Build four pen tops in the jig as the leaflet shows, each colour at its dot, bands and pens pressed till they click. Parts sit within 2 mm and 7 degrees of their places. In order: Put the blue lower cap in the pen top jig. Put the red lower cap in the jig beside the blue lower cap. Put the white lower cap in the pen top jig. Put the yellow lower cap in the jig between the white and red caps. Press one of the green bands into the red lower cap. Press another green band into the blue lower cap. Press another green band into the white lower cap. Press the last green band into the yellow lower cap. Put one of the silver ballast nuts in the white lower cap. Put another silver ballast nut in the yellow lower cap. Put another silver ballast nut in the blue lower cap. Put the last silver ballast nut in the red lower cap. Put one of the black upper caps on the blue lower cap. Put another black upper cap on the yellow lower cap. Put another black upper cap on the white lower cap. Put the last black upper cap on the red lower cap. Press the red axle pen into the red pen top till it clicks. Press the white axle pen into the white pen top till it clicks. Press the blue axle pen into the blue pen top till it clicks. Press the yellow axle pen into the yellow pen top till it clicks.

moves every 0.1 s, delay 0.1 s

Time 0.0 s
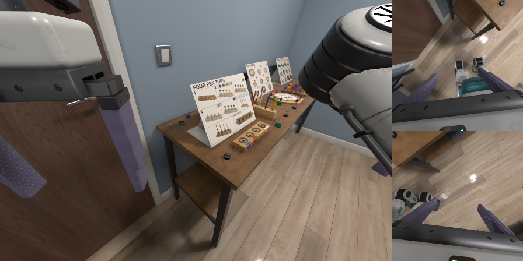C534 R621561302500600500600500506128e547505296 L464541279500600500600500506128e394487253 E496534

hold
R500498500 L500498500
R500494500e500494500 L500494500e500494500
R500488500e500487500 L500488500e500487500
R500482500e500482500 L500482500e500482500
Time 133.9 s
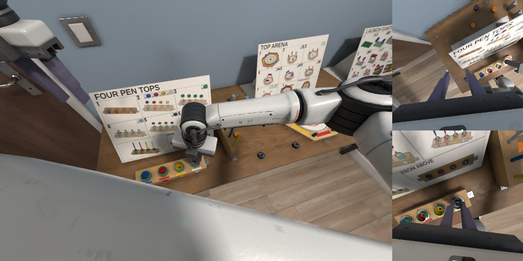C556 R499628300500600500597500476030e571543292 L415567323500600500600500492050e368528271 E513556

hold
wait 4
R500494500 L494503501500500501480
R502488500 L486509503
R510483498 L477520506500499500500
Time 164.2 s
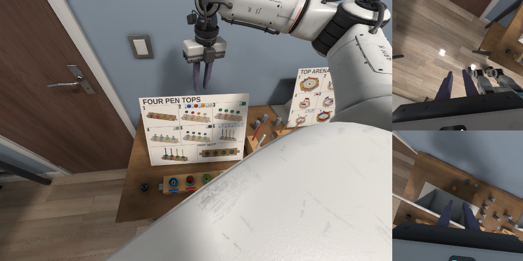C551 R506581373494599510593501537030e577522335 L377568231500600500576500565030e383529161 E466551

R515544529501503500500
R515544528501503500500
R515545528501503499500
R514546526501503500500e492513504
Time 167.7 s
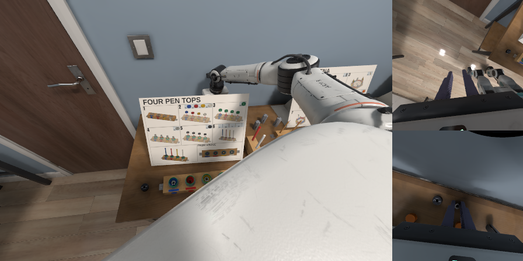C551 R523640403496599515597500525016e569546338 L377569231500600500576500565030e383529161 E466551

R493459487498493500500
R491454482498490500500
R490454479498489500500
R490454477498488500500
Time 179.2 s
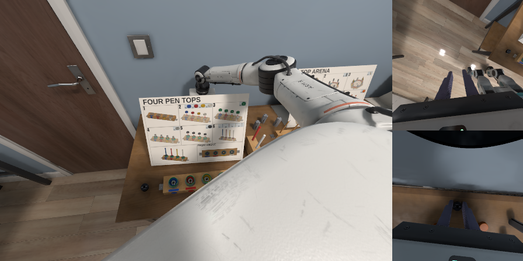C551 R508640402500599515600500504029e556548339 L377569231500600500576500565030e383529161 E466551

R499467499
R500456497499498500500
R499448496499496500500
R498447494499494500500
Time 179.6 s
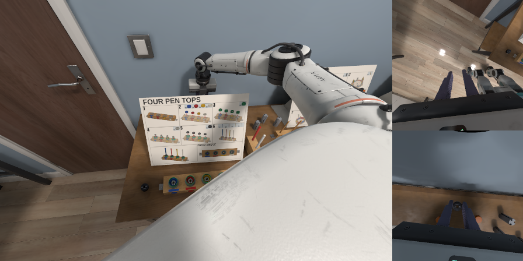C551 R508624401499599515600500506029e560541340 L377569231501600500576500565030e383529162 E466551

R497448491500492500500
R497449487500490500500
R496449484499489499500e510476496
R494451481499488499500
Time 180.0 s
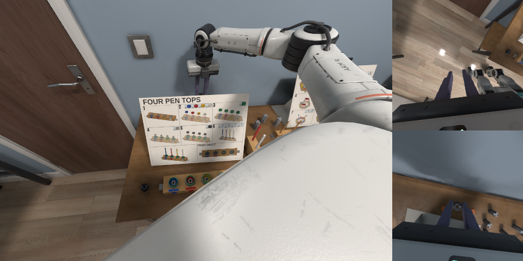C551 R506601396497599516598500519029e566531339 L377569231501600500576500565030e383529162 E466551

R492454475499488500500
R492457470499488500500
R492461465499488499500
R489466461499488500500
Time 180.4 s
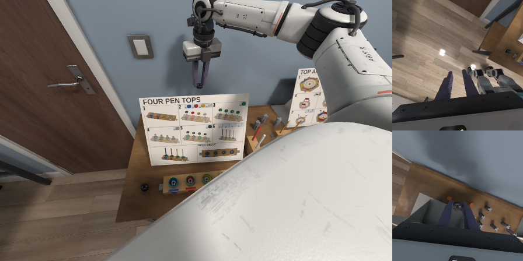C551 R503581385494599515593500537029e571523337 L377569231501600500576500565030e383529162 E466551

R488473456499489500500
R489479452499489500500
R490486449499489500500
R490493448499490500500e504493497
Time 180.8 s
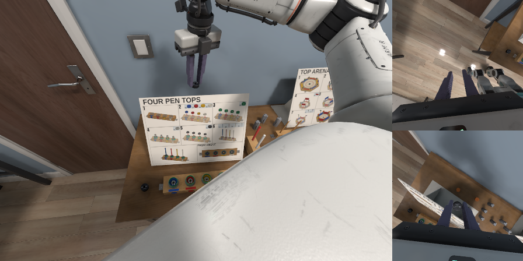C551 R498570365492599514585500553029e574518335 L377569231501600500576500565030e383529162 E466551

R490502448499491500500e501494498
R490510447499492500500e499496499
R489516448499492500500e494501502
R488519450499493500500e489500503
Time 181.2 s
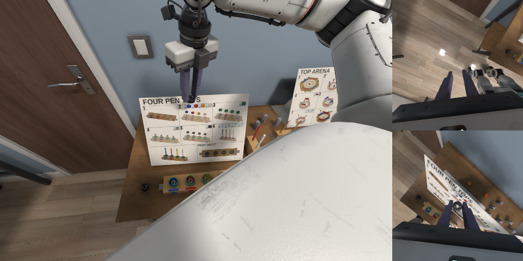C551 R494571343491599513577499563029e575515334 L377569231501600500576500565030e383529162 E466551

R485520451498494500500
R483520451498494500500
R483522452499494500500
R482524455499494501500
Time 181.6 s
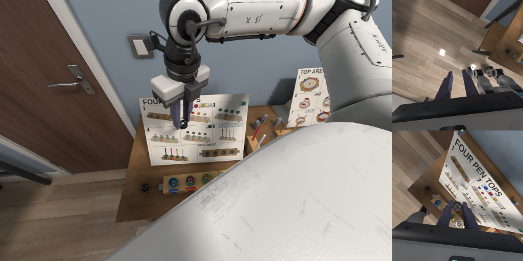C551 R488580321490599511571499571029e568515336 L377569231500600500576500565030e383529162 E466551

R482528458499493501500
R484534462499493500500
R486540468499493500500e464513502
R488544474500493501500e469518502
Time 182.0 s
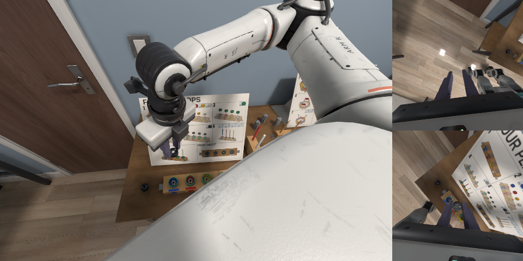C551 R480593304489599510564499577029e552518338 L377569231500600500576500565030e383529162 E466551

R492548481500494501500e474523501
R494549487500495501500
R496545493
R499539496
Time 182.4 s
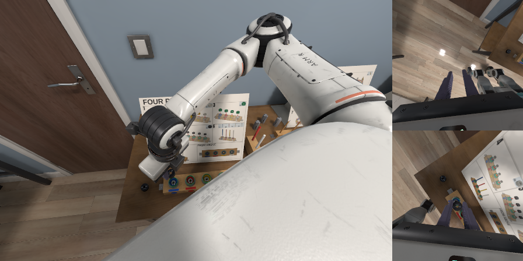C551 R477615296488599509557499582029e540527339 L377569231500600500576500565030e383529162 E466551

R500527498500499500500
R500515500
R500507501
R500503500
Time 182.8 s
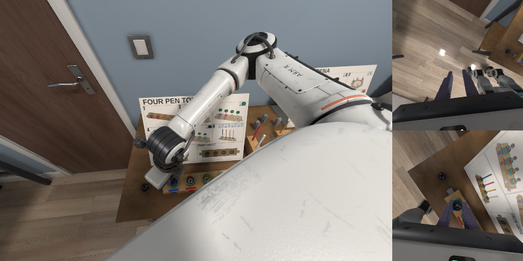C551 R477625295488599509556499583029e537535339 L377569231500600500576500565030e383529162 E466551

hold
hold
hold
R500505500
R500509500
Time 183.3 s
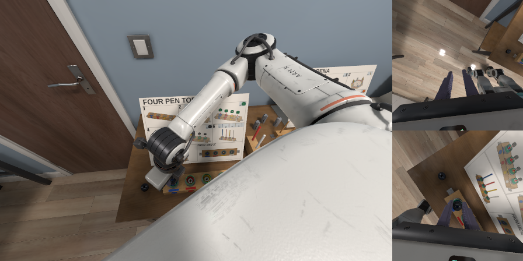C551 R477625295488599509556499583029e537536339 L377569231500600500576500565030e383529162 E466551

R500509500
R500507500
R500505500
R500503500499500500515
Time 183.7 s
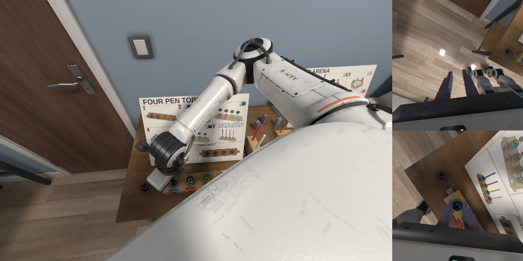C551 R477629295488599509556499583029e536538339 L377569231500600500576500565030e383529161 E466551

hold
hold
hold
hold
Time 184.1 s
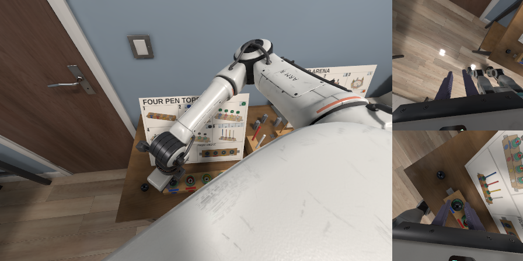C551 R477630295488599508556500583044e537538339 L377569231500600500576500565030e383529162 E466551

hold
R500494500
R500488500
R501484500499500498500
R502483500497500495500
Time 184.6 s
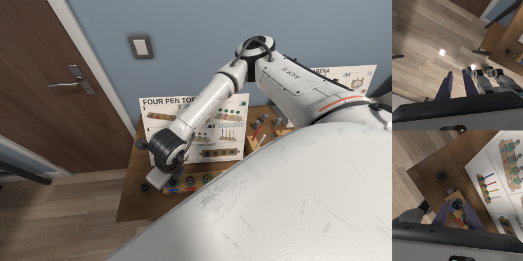C551 R477626295488599508556500583044e537537339 L377569231500600500576500565030e383529162 E466551

R503483501496500494500
R504484500495500493500
R502489499496500494500
R499496497497500496500
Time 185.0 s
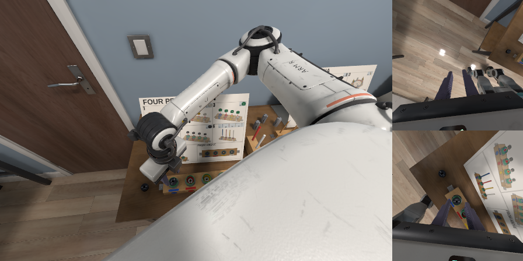C551 R478619295497600502556500583044e537532339 L377569231500600500576500565030e383529162 E466551

hold
hold
hold
B500500496
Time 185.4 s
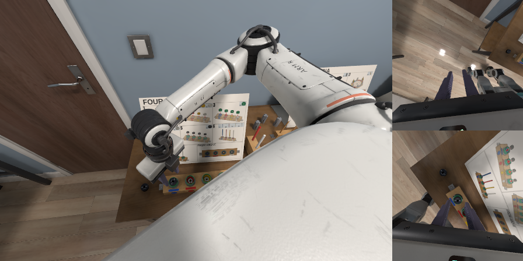C551 R478619295500600500556500583044e536532338 L377569231500600500576500565030e383529162 E466551

B500500486
B500500471
R501500500 B500500457
L501500502 B500500445
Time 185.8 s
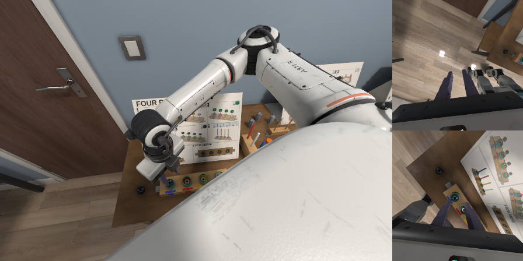C551 R478619295500600500556500583044e534532339 L377569231501600500576499565030e384529159 E466551

B500500436
L500500501 B500500431
B500500429
B500500430
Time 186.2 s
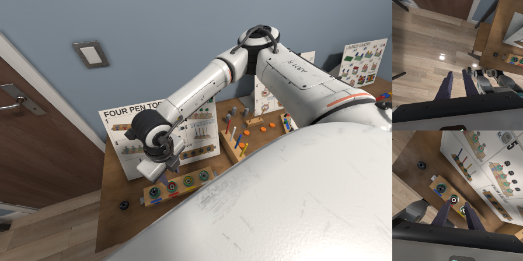C551 R478619294500600500556500583044e536532338 L377569232501600500576500565030e383528162 E466551

B500500435
B500500444
R500500500 B500500455
L500500499 B500500468
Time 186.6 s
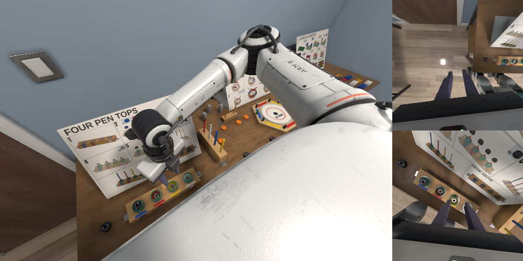C551 R478619294499600500556501583044e534532339 L377569232501600500576500565030e384528160 E466551

B500500483
hold
L499500498
R499500500
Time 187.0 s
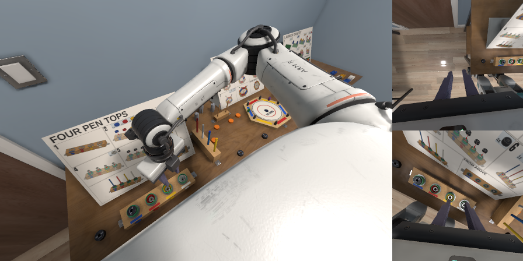C551 R478619295499600500556500583044e536532338 L377569231500600500576500565030e383529162 E466551

L500500500
R500500500
hold
hold
R507501503
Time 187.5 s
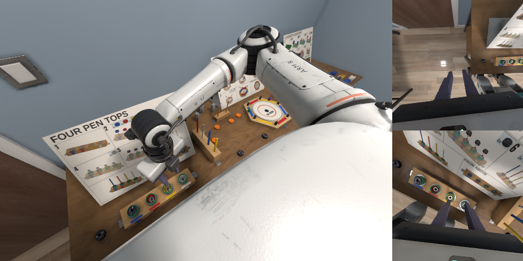C551 R478619295500600500556500583044e536532338 L377569231500600500576500565030e383529161 E466551

R516502507500501500500
R529505513500505500500
R540507517500510500500
R545507520500513500500
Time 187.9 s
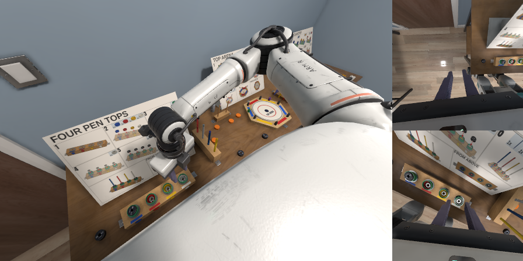C551 R487620299499600500561500580044e544532340 L377569231501600500576499565030e383529161 E466551

R546506521500515499500
R547505523500517499500
R547503524500517499500e561499485
R546501525500516499500e560499479
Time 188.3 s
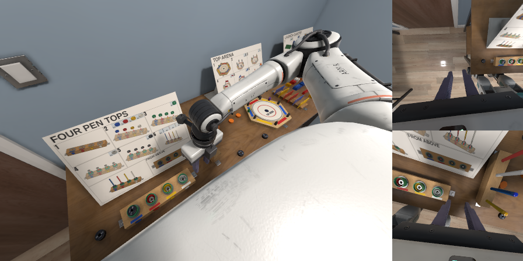C551 R508623308499600500578501563044e571534338 L377569231501600500576499565030e383529161 E466551

R546500525501515499500e561502473
R547500524501515499500e559504467
R546500524500514499500e552504464
R547503524500514499500
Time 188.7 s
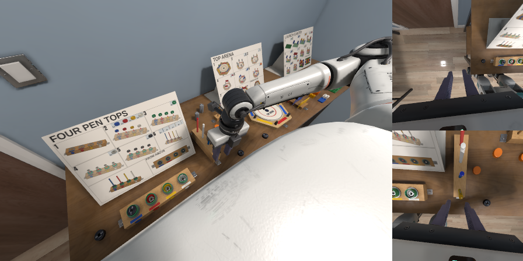C551 R528622319499600500590501543044e598534326 L377568231501600500576499565030e383529162 E466551

R547507523500513499500
R545513520500512499500
R540518518501511499500
R529524512501508499500
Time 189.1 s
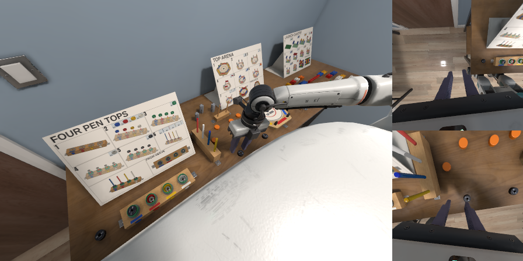C551 R548627328500600499597501525044e615538308 L377569231501600500576499565030e383529162 E466551

R517527507500504500500
R507521504
R501513501
R499506500
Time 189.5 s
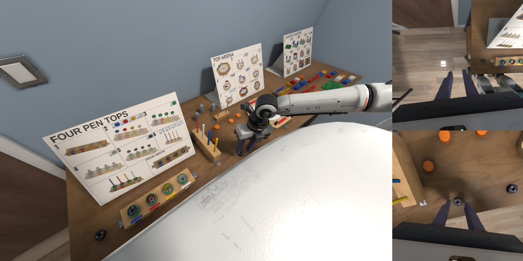C551 R554637331499600499598501520044e618538304 L377569231500600500576500565030e383529161 E466551

R500503500
hold
hold
hold
R500505501
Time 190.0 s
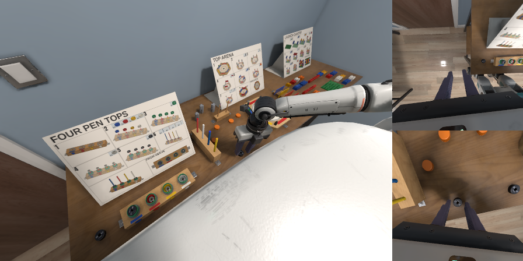C551 R554638331500600500598500520044e617538305 L377569231500600500576500565030e383529161 E466551

R500509502501500499500
R500508501
R500504500
R500502500
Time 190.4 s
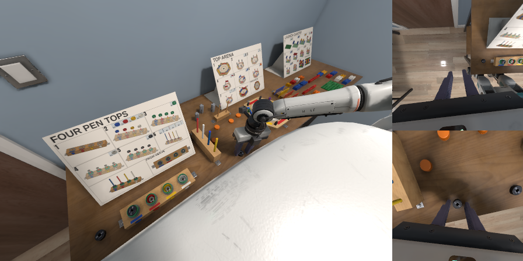C551 R554641331501600500598499520044e616538307 L377569231500600500576500565030e383529161 E466551

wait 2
R500500500500500500460
R500500500500500500460
R500500500500500500460
hold
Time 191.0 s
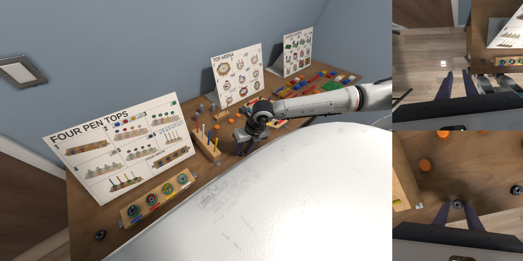C551 R554641331501600500598499520044e616538308 L377569231500600500576500565030e383529162 E466551

R500500500500500500460
R500500500500500500490
R500500500500500500490
R500500500500500500490
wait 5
R499492500
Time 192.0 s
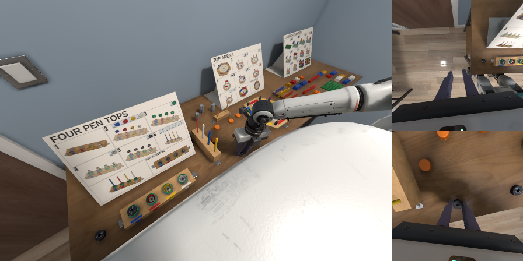C551 R554641331501600500598499520029e616538308 L377569231500600500576500565030e383529161 E466551

R498482499
R490472495500499501500
R481466491499498500500
R470469486499495499500
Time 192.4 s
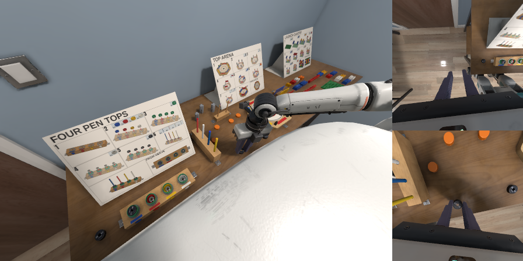C551 R551632330500600501598500521029e617538305 L377569231500600500576500565030e383529162 E466551

R460476481500493500500
R454483478500493500500
R453488477499492500500
R453491476499492500500e453493541
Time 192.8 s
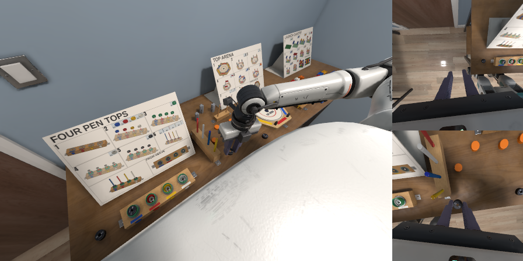C551 R533622322500600501595499531029e608537317 L377569231500600500576500565030e383529162 E466551

R453493476500492501500e447493536
R452495475500492501500e444494533
R453497474499492501500e438496526
R453498474499493501500
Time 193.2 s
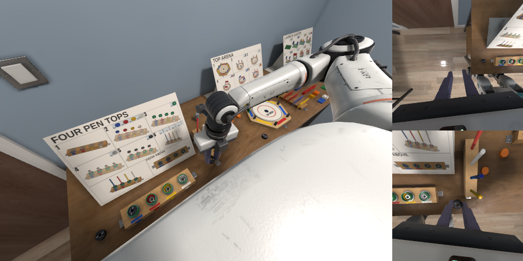C551 R513620311501600501591499542029e585535333 L377569231500600500576500565030e383529161 E466551

R454498474499493501500
R453499474499492501500
R453500474500492501500
R454502474500493501500
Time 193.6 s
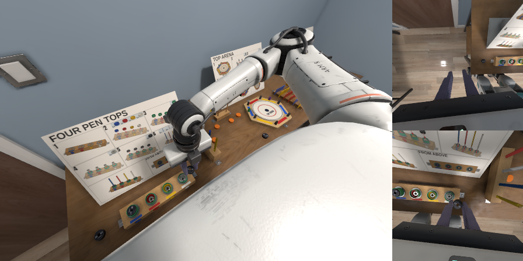C551 R492618300500600500585500552029e556533340 L377568231500600500576500565030e383528162 E466551

R457504475500493501500
R465509480
R475513486500498501500
R487513494
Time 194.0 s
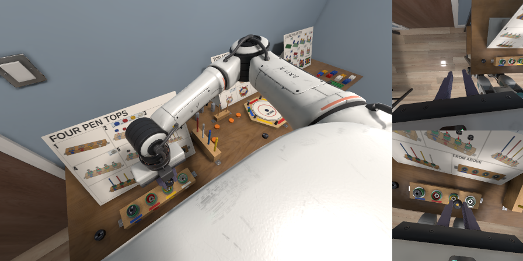C551 R474622289500600500581499559029e530537337 L377568231500600500576500565030e383528162 E466551

R496511498
R500507500
R500504500
hold
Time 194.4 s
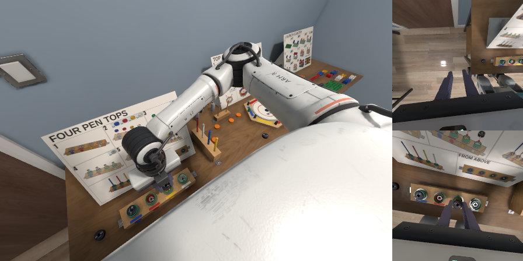C551 R473625289500600500581500559029e528539336 L377568231500600500576500565030e383528162 E466551

hold
hold
R500504500e498499499
R501508500
R500509500
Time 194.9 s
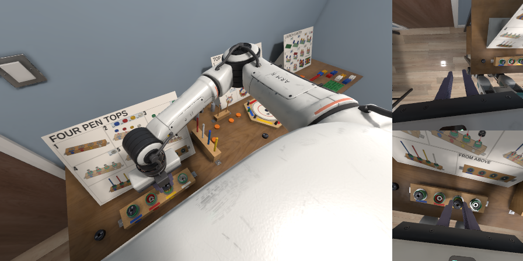C551 R473626289500600500581500559029e528540336 L377568231500600500576500565030e383529162 E466551

R500508501
R500505500
R500503500500500500515
hold
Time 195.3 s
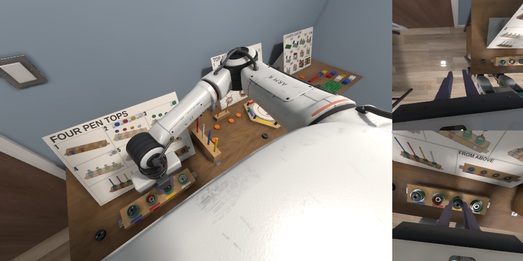C551 R473630289500600500581500559029e528542336 L377569231500600500576500565030e383529162 E466551

hold
hold
hold
hold
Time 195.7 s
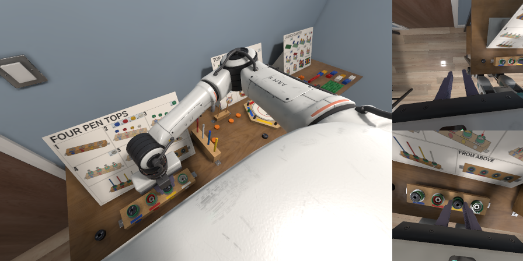C551 R473630289500600500581500559043e528542336 L377569231500600500576500565030e383529162 E466551

hold
hold
R500493500
R502487501
R510486506
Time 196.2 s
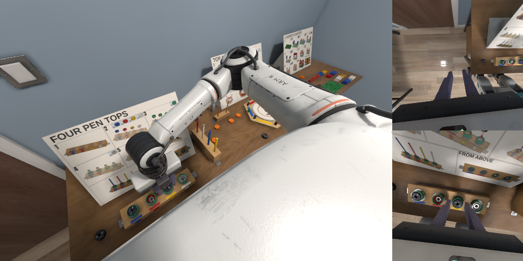C551 R473628289500600500581500559044e528541336 L377569231500600500576500565030e383529161 E466551

R520487511
R533490518499502500500
R542494524500504500500
R546497526500505499500
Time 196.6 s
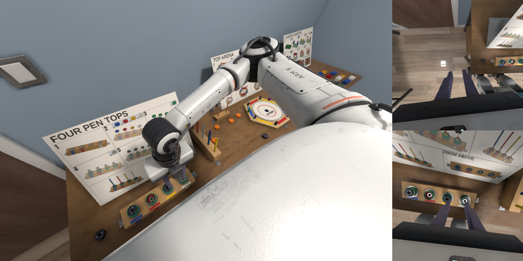C551 R484623295499600500582501557044e539537339 L377569231501600500576499565030e383529162 E466551

R546498526500505499500
R546499526500505499500e561494494
R547500526500505499500e562495488
R547500525500504499500e564498482
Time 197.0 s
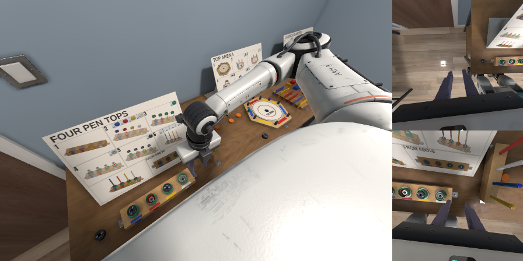C551 R504622306499600500586501551044e566535339 L377569231501600500576499565030e383529161 E466551

R547500525500504499500e562500476
R548501525501505499500e559502469
R548501525501506499500e556503465
R547501525500507499500
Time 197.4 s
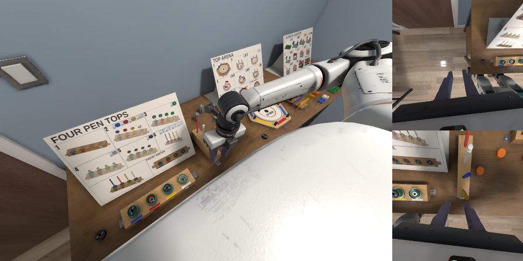C551 R525623317499600500589501545044e594536328 L377569231501600500576499565030e383529161 E466551

R547500526500508499500
R547501527500510499500
R546501527500511499500
R546502526501511499500e523506464
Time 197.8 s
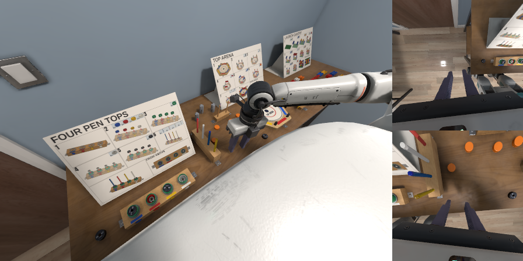C551 R546623329500600499595501532044e614537310 L377569231501600500576499565030e383529161 E466551

R546502527501512499500e519507468
R546503527500513500500e514506473
R546504527500512500500e510505478
R545505528501511499500
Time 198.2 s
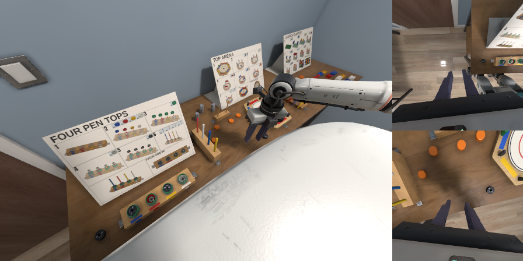C551 R566624340499600499599501515044e623539295 L377569231501600500576499565030e383529161 E466551

R545507528501511499500
R543511527500509499500
R540515525500506499500
R529520518
